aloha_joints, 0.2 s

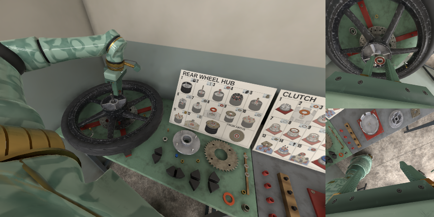R joints 27 133 -19 112 159 -97 33, 313 -476 381, 1 0 -100, 0 -100 0, 110. L joints 130 79 -125 105 -131 116 -80, 401 492 219, -9 18 -98, -90 -43 0, 31. Torso joints 331. Base. Head 35 45. Camera 135 47 570, 58 40 -71, 57 -82 0
[2.266, 1.382, -2.175, 1.828, -2.291, 2.032, -1.399, 0.28, 0.463, 2.323, -0.323, 1.953, 2.784, -1.688, 0.584, 1.00, 0.331, 0.000, 0.000, 0.000, 0.610, 0.785]

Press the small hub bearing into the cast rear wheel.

[2.295, 1.450, -2.191, 1.781, -2.360, 2.068, -1.525, 0.19, 0.461, 2.323, -0.322, 1.953, 2.783, -1.687, 0.584, 1.00, 0.331, 0.000, 0.000, 0.000, 0.607, 0.786]
